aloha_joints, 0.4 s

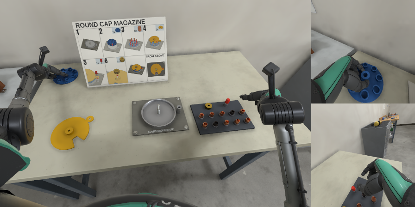R joints 3 14 -9 123 -13 -73 89, 522 -225 134, 61 35 -71, 49 -87 0, 14, tips 15 26 124, 15 67 125, 6 43 75, -10 40 66, -21 39 60. L joints 38 37 15 36 30 -33 39, 587 661 26, 58 -22 -78, -35 -94 0, 15, tips 15 -26 125, 15 -68 126, 6 -44 75, -10 -40 66, -21 -39 59. Torso joints 341. Base. Head 13 49. Camera 93 18 533, 61 15 -77, 23 -97 -1
[0.660, 0.649, 0.264, 0.635, 0.526, -0.577, 0.675, 0.15, 0.015, -0.026, 0.125, 0.015, -0.068, 0.126, 0.006, -0.044, 0.075, -0.010, -0.040, 0.066, -0.021, -0.039, 0.059, 0.057, 0.238, -0.149, 2.141, -0.228, -1.269, 1.555, 0.15, 0.015, 0.026, 0.124, 0.015, 0.067, 0.125, 0.006, 0.043, 0.075, -0.010, 0.040, 0.066, -0.021, 0.039, 0.060, 0.341, 0.000, 0.000, 0.000, 0.235, 0.848]

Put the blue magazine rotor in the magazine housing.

[0.633, 0.650, 0.271, 0.682, 0.518, -0.600, 0.698, 0.00, 0.017, -0.049, 0.118, 0.018, -0.045, 0.118, 0.006, -0.044, 0.069, -0.010, -0.040, 0.061, -0.020, -0.040, 0.054, 0.056, 0.238, -0.149, 2.142, -0.228, -1.269, 1.555, 0.15, 0.015, 0.026, 0.124, 0.015, 0.068, 0.125, 0.006, 0.043, 0.075, -0.010, 0.040, 0.067, -0.021, 0.040, 0.059, 0.341, 0.000, 0.000, 0.000, 0.235, 0.848]
